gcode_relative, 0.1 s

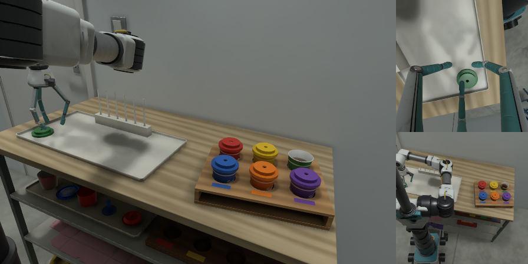R 455 156 59, 0 -1 -100, -55 84 0, 58, tips 0 -36 200, 31 17 200, -31 17 200. Base. Camera -289 -568 478, 88 19 -43, 23 -97 5

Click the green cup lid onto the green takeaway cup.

G91 G1 X2.2 Y11.0 Z-4.2 A0.0 B0.0 C0.0 S58.2
